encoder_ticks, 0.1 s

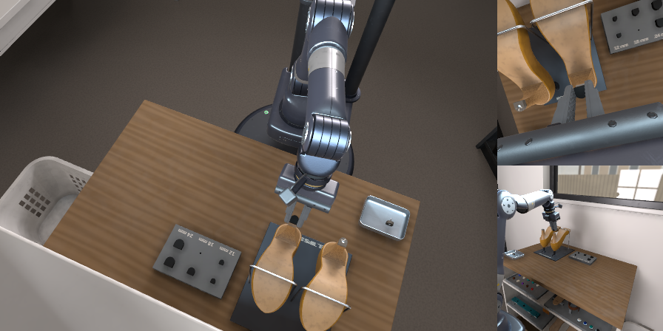R joints -6 26 51 -5 84 14, 602 36 225, 34 -6 -94, -15 -99 1, 17. Torso joints 273. Base. Camera 891 -4 978, -45 -10 -89, -25 97 2
1981,2347,2623,1989,3000,2206,17,273,0,0,2048

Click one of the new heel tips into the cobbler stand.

1981,2347,2626,1989,2999,2207,0,273,0,0,2048
